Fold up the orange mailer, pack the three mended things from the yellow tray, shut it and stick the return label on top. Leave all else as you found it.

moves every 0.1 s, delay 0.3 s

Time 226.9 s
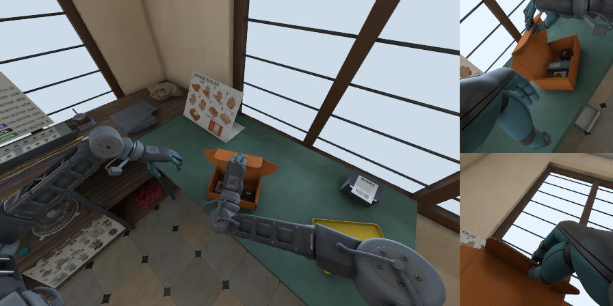C550 R506618338525532592508405531000t515539624i521553625m504553624r487553622e567590251 L439625331500600500410500457060t514490624i521416625m504416625r487416621e359600258

R501493500490500503500t500501499i500501500m500501500r500502500
R501492500490500503500t500498500i500502500m500502500r500502500
R500491500490500503500t500493501i499508500m500506501r500510499
R500491501490500503500t500492501i499511499m500510500
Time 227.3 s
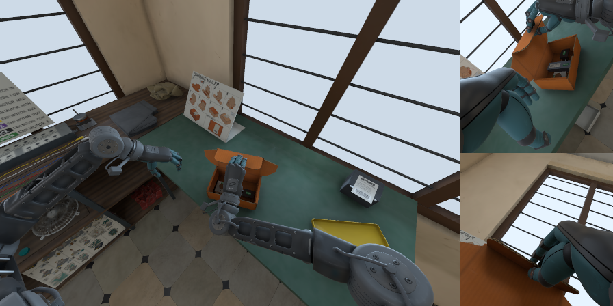C550 R506617338524538589510408537004t515538623i521557626m504557624r487557623e570591249 L439625331500600500410500457060t514490624i521416625m504416625r487416621e359600258

R501492500491500502500t500493501i500510499m501510500r501510498
R500495500494500501500i500503500m501507500r500503500
Rt500497500i501499500m500501500r500499500
Ri500497500m500497500
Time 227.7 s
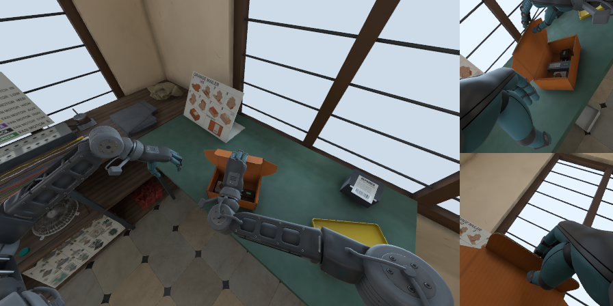C550 R506614338522551583514414549021t515531624i520567625m504567625r487567622e573589249 L439625331500600500410500457060t514490624i521416625m504416625r487416621e359600258

Rt500499500
hold
R499498497t500498500i500501500m500500501r500501500 L501499501499498499500t501499500i500501500m500501500
R498495491m500501500 L503498504497495497500
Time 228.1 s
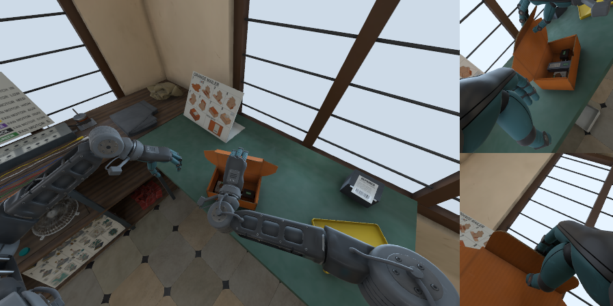C550 R506613338522553582514415551023t515528624i521566625m504567625r487566622e573588249 L439625331500600500410500457060t514490624i521416625m504416625r487416621e359600258

R500490483499500502500t500496500i500503500m500503500r500504500e508493498 L505496507496491494500t501497500r500502500
R504485476497499505500r500503500 L507495510494487491500t500490500i499505500m500503500
R514485475494498508500 L509494511493484489500t500496500i500503500m500502500r500503500
R526491480491497512500 L509493512492484489500t500487498i500509499m500505499
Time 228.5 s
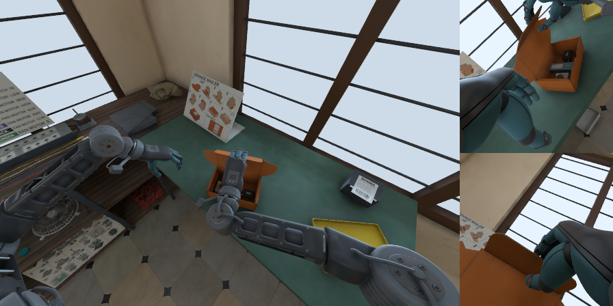C550 R505612334522554582514416552026t515526624i521568625m504568625r487568622e574587248 L440624332504600497413502452058t515489624i521416625m504417625r487416621e359600259

R534495486489496515500i500501500e542497473 L509493512492484489500t500499500i500501500m500501500r500503500
R537497489488496517500e543495469 L508493512492484490500t500494499i500504500m500503500
R537496489488495517500e542494465 L508494511493483490500t500504501i500500501m500503501r500504500
R537498489488495516500e540496462 L508494511493484490500i500501500m500503500
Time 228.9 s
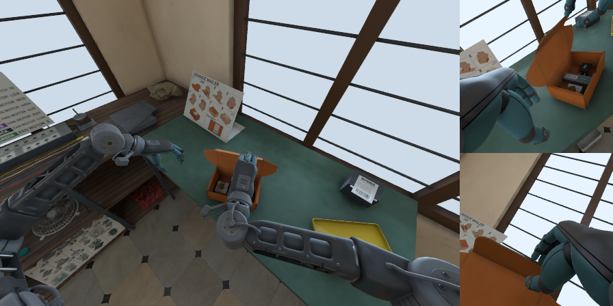C550 R513608326510565575525425562030t515524624i521569625m504569625r487570622e588586241 L444621336520597489426508433042t515479624i521423625m504421625r487419621e360600261

R537498488489496516500m500501500e536494461 L509494511493484489500t500500501i500501500m500501500r500503500
R536498489489496516500 L508494511493484489500t500501500m500502500r500502500
R535498492488496516500 L508494511492484489500t500497500i500502500m500501500r500503500
R535501495488495516500 L508494510492484490500t500491498i500506499m500504499
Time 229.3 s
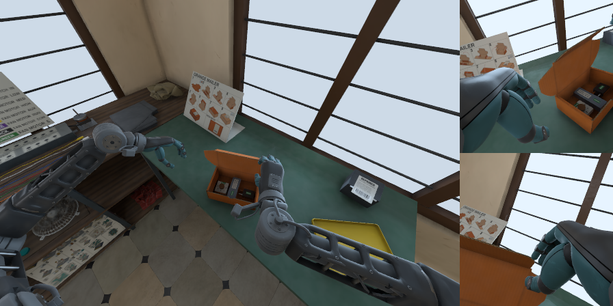C550 R528608321489577563536444575030t515524624i521570625m504569625r487570622e604583226 L448618341537592486445509417043t515482625i521424625m504423625r487423621e361600262

R533503499488496517500t500499500r500501500 L508494511493484490500t500496500i500502500m500501500r500503500
R531505503488496517500e514491474 L509494511493484490500t501488498i500507499m500504499
R530507508488496516500 L512495514493484490500t500500501i500501500m500500501r500503500
R529508512488495516500 L517495522493485490500t500492498i500506499m500503499
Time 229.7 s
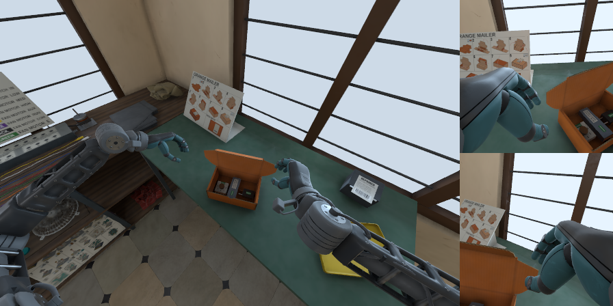C550 R541608318467581548542466585031t515524624i521570625m504570625r487570622e614581211 L452616345553584487466506406033t515475624i521428625m504426625r487426621e361601262

R525509518490496515500 L519498526495489493500t499506501i500499501m500502501
R521508526491497513500 L517500527m500503500e505474525
R515508531493498511500 L513502523500498499500e508483522
R508506532496499506500 L507501514i500499500e506494512
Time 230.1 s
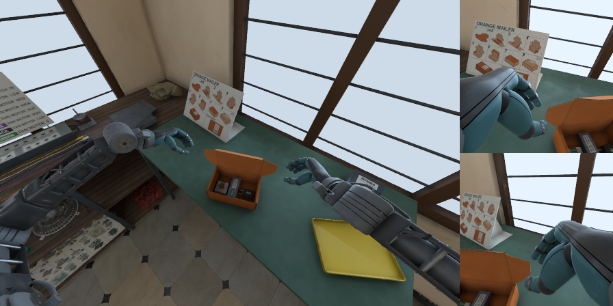C550 R552611322447578533541490591032t515523624i521570625m504570625r487571622e616578206 L459614353566575491486500401025t515470623i521432625m504428625r487429621e362595269

R501505527 Le502498504
R498502515500500500500 L500501499
R499501505
R501500500500500500500
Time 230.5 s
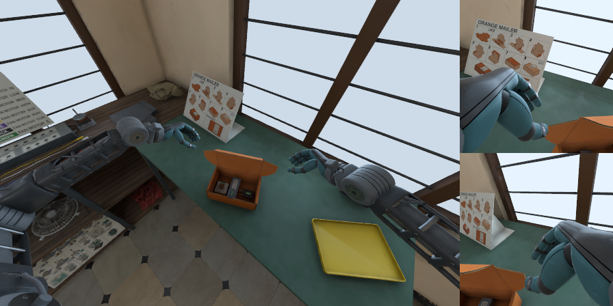C550 R555613334439574526540500592032t515523624i521570625m504570625r487571622e612578215 L463614360566574492488500401032t515477624i521430626m504430625r487429621e364591274

hold
hold
R498502500t500501500i500499500m500499500r500499500 L501501500t500499500i500501500m500501500
R493508502501500500500t501503500 L507508498r500501500
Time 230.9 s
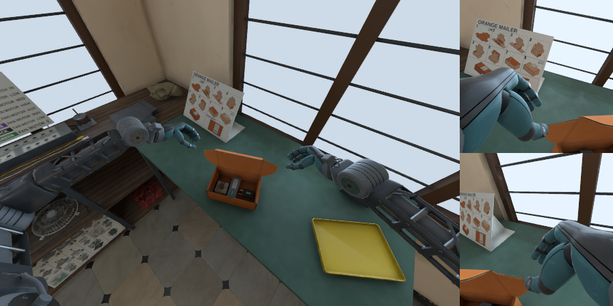C550 R555614335439574526539500592032t515523624i521570625m504570625r487571622e612579216 L463614359566574492488500401032t515477624i521430625m504430625r487429621e364591274

R486516504t501508499i500496500m500498500r500496500 L514516496501500499500t500496500i500504500m500504500r500504500
R481523506501500500500t500501500i500499500m500499500e492509511 L520523495t500495499i500503499m500501499
R479526507501500500500t500504499i500497499m500498499r500494500e490509514 L522525495501500500500t500496500i500505500m500504500r500504500
R481524508t500502501i500496500m500495500 L521523497501500500500i500501500m500501500r500504500
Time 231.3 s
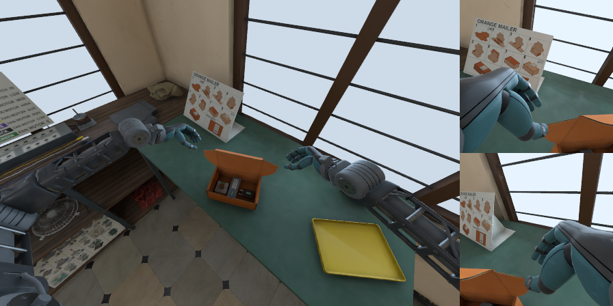C550 R553617336439574527539499592027t515526624i521568625m504569625r487570622e611580217 L465617359567574492488501401029t515475624i521431626m504431625r487430621e365593275

R484520507 L518520498t501495499i500503500m500502500
R490511505t500499501i500500501m500499501 L510512499t500499500i500501500
Rt500504499i500498500m500499500 Lt500495499i500504499m500502500
Rt500501500i500499500 Lt500501500i500501500m500500501
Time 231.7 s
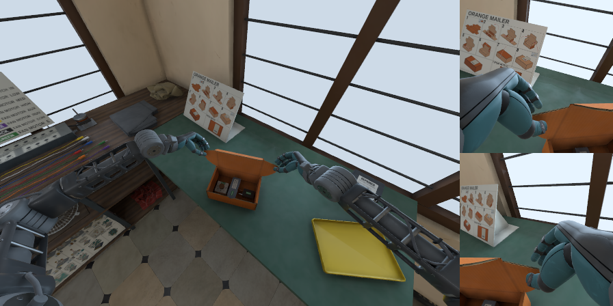C550 R545626339439574527539499592020t515530624i521564625m504565625r487564622e607584222 L474626357567574493487502401021t515471624i521435625m504434625r487435621e370603276

Rt500505500i500495500m500495500r500494500 Lt500495499i500503499m500501500r500504500
Ri500495500m500495500 Lt500498501i500503501m500505500
Rt500505500i500495500m500495500r500494500 Lr500504500
Rt500505500i500494500m500495500r500494500 Lt500499501i500503501m500505500r500504500
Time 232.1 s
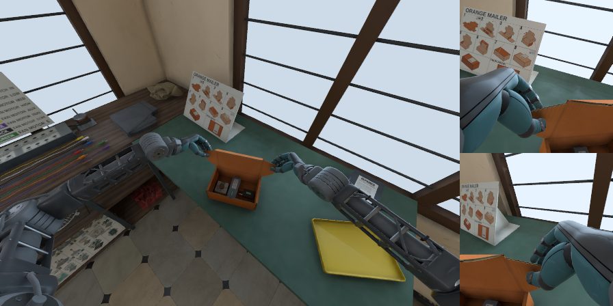C550 R544627340439574527539499592016t515532624i521562625m504563625r487562622e606585223 L475628357567574493487502401017t515468624i521438625m504435625r487437621e371604276

Rt499504500i500495500m500495500r500494500 Lt500496500i500506500m500505500r500504500
Rt499504500i500494500m500495500r500494500 Lt500495500i500506500m500505500r500504500
Rt499500500i500495500m500495500r501499499 Lt500495500i500507500m500505500r500505500
Rt500503499i500498499m500500499r501497499 Lt500496500i500505499m500505500r500505500
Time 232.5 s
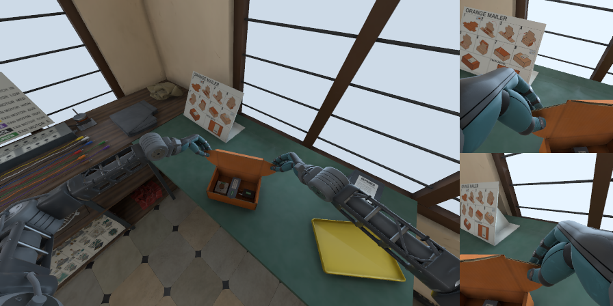C550 R544627340439574528539499592004t515537625i521555626m504557626r487555622e606585223 L475627357567574493487502401008t515465624i521442626m504441625r487442621e371604276

Rt501509497i500497498m500499499 Lt500498500i500504499m500505500r500499500
Rt501513495i500496497m500499498r500498499 Lt500494498i500504498m500500499r500501500
Rt501510496i500497498r500498499 Lt501489496i499506498m500500499
Rt501510496i500496498m500498499r500497499 Lt501485494i499508497m500502498r500502499
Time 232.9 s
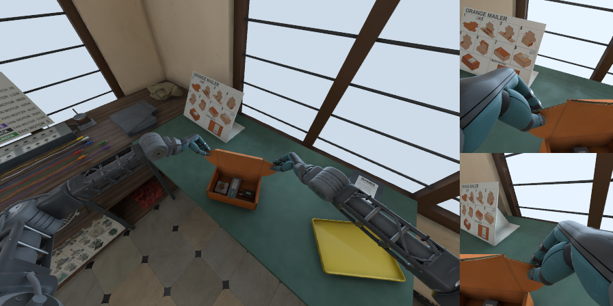C550 R544627340439574528539498592001t515537625i521552625m504554625r488553622e606585223 L475627357567574493487502401000t515462625i521447626m504447626r487446622e371604276

Rt501511496i499495498 Lt501489496i499507497r501502499
Rt501512496i499494498m500497499 Li499509497m500504498
hold
Rr501497499
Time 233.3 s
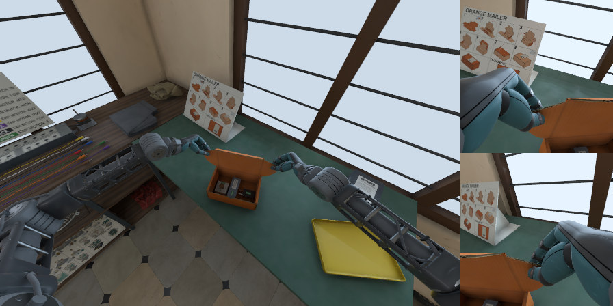C550 R544627340439574527539498592000t515539624i521552625m504554625r487553622e606585223 L475628357567574493487502401000t515460624i521447626m504446625r487446621e371604276

hold
hold
R498501494500508500500t501511497i500496498m500498499 L500501495500492500500t501490497i500507497m501502499r500501500
R495502489500515500500t501510497 L499502489500485500500t500491497
R493503486501519500500t500509497i500497499m500499499 L499502484501481499500t500492497i500505498
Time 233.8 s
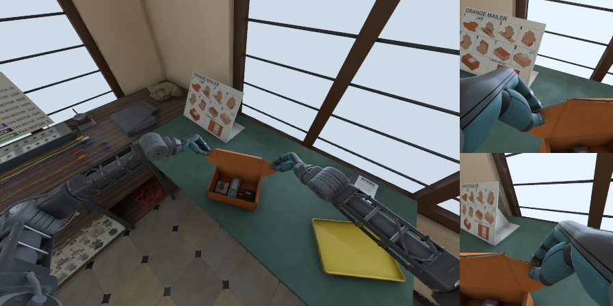C550 R544627340439574527539498592000t515539624i521552625m504553625r487553622e606585223 L475627357567574493487502401000t515461624i521448626m504446625r488446621e371604276

R492503487501520500500t500508497 L500503484501481499500
R491503488501520501500 L502503485501480499500t501491497r500502499
R489503489501520501500t501507498i500498499r500497499 L504503485500480499500
R487504489501520501500e487511512 L505503485500480498500t501492498
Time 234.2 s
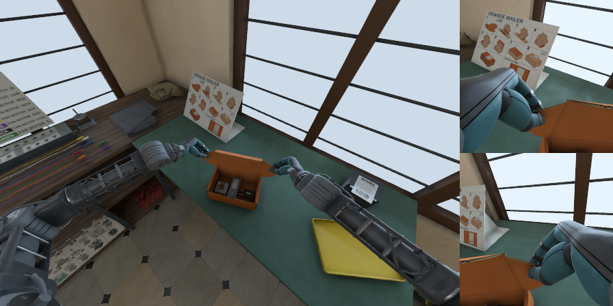C550 R542627336447574542559497580000t515538624i521552625m504554624r487553622e606591221 L474628353567574509510503401000t515461624i521448626m504446625r488445622e370608272

R486504490500520501500e485509515 L506503485500480498500
R486504492500519501500 L508503486500480499500i499506498
R485504494500519501500 L510504487500481499500
R481504496500519501500 L513504488500481499500
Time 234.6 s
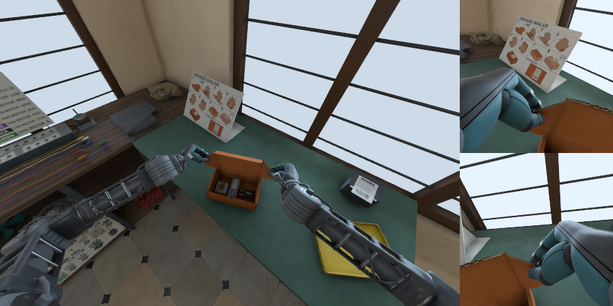C550 R539628332460572556579496561000t515539624i521553625m504554624r487553622e602596224 L475628349563572528538504407000t515460624i521447626m505446625r488446621e376619269

R478504498500519501500 L517504487500482499500
R474505500501514501500 L522504487501486499500
R474507501503508499500t499505498r500499500 L523506488503491498500t499494498m499500500e528515503
R479513495509503497500 L516512486509496497500
